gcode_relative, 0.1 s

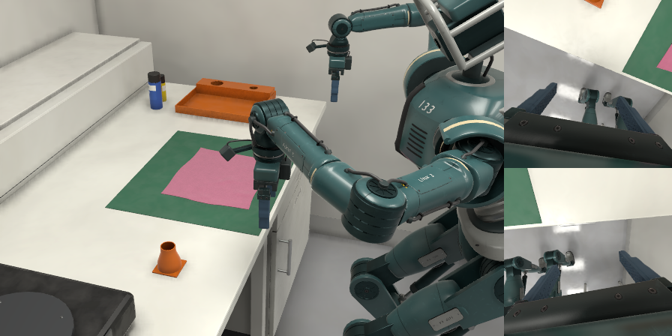R 314 -475 151, 0 0 -100, 0 -100 0, 110. L 442 236 166, 0 0 -100, 0 -100 0, 110. Base. Camera 336 1215 824, 12 -86 -50, -99 -14 1

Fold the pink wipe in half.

M100 (base) 1.8 -17.0 2.1
